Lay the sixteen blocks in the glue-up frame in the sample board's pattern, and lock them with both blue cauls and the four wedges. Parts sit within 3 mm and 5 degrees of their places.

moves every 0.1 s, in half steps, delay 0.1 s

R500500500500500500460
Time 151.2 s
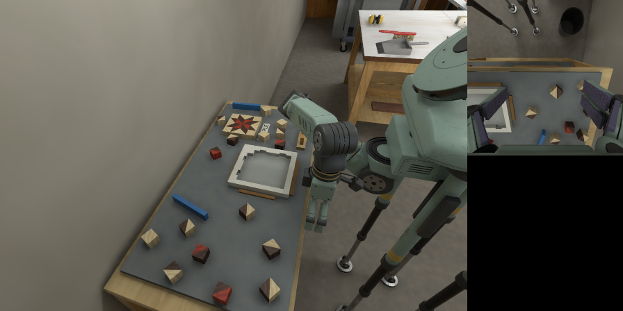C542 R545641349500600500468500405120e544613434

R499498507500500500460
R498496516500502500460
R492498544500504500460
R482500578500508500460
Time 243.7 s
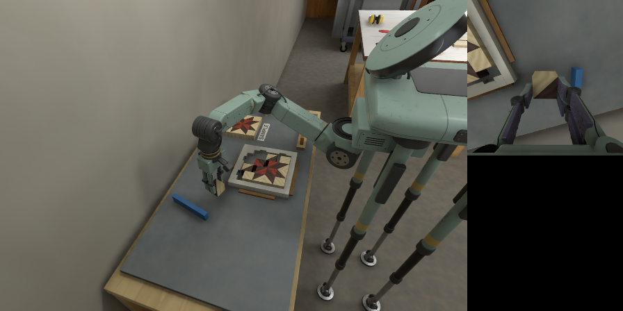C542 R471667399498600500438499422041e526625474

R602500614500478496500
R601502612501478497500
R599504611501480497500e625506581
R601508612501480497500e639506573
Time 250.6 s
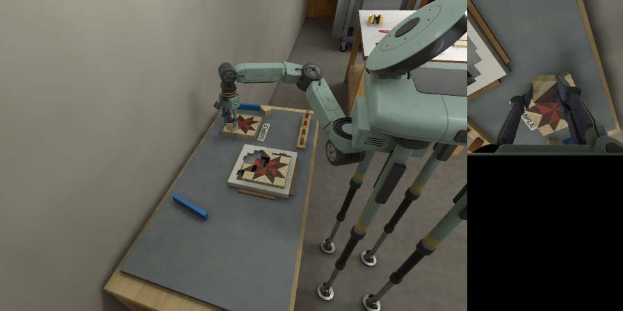C542 R486667491499600501437499578041e574621505

R549502375497582499500e508504503
R549504377497582499500e498502501
R547508375497580499500e489504500
R544510385497574499500e483500496
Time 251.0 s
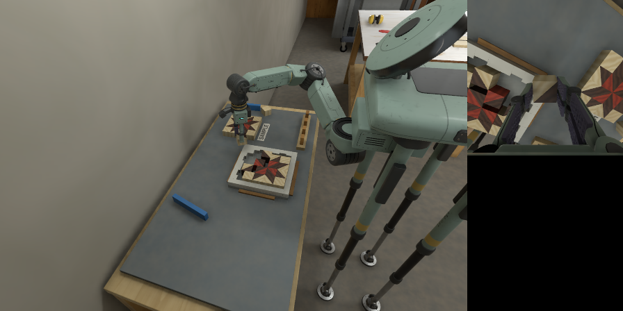C542 R497667465499600501490498600041e576621506

R539512400497564499500e480498493
R527508433497544499500e480504497
R512504465497524499500e484512502
R503502486e490510502
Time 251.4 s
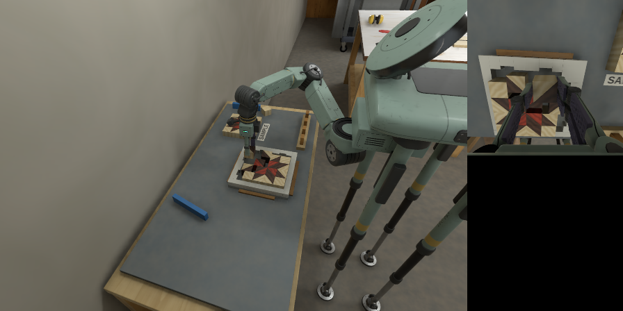C542 R504669448500600501528499596041e573621505

Re496506501
hold
R500500500
R500504500
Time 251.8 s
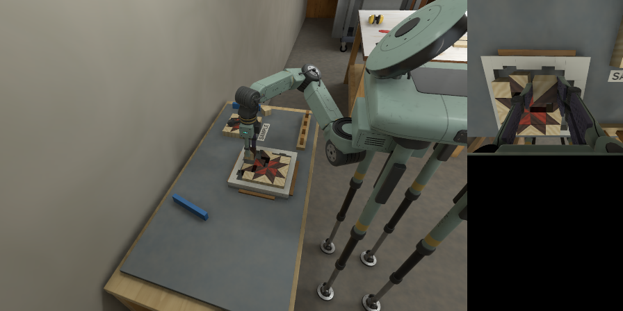C542 R504669447500600500532500595041e572622505

R502522499
R501540497500502500500
R499548498
R502542499
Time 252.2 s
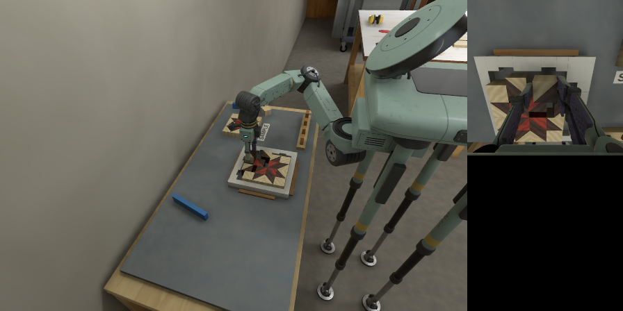C542 R504675446501600500533500595041e571624506

R512526497
R521512494
R520502492
R517502493
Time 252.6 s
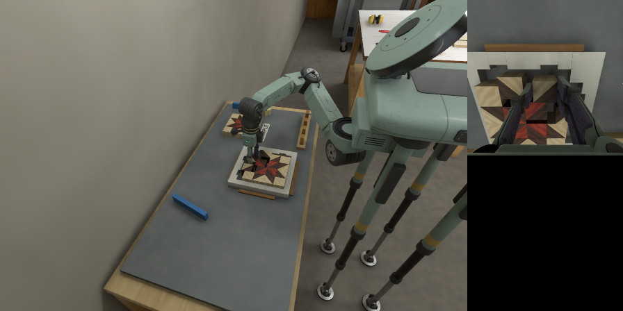C542 R507680445500600500533500595041e573626507

R512500497
R506500498
R502500499
R500502500500500500510
